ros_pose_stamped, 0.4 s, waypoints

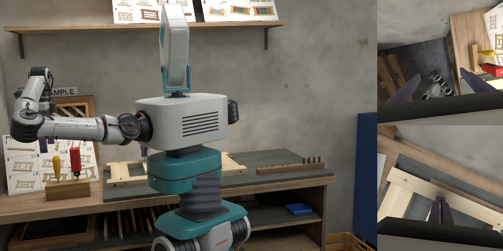R 648 -184 89, 20 -3 -98, -18 -98 0, 5. L 330 419 306, 0 0 -100, 88 -47 0, 128. Base. Camera -1072 835 620, 78 -60 -19, -62 -79 -4
right_pose: {position: {x: 0.6482, y: -0.1835, z: 0.0886}, orientation: {x: 0.991, y: -0.090, z: 0.102, w: 0.008}}
right_gripper: {position: 0.0049}
left_pose: {position: {x: 0.3303, y: 0.4194, z: 0.3060}, orientation: {x: 0.858, y: 0.513, z: 0.001, w: 0.002}}
left_gripper: {position: 0.1280}
base: {forward: 0.0000, left: 0.0000, turn_left: 0.000}

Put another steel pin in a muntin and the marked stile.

right_pose: {position: {x: 0.6481, y: -0.1835, z: 0.0791}, orientation: {x: 0.991, y: -0.084, z: 0.101, w: 0.010}}
right_gripper: {position: 0.0000}
left_pose: {position: {x: 0.3304, y: 0.4200, z: 0.3060}, orientation: {x: 0.858, y: 0.513, z: 0.001, w: 0.002}}
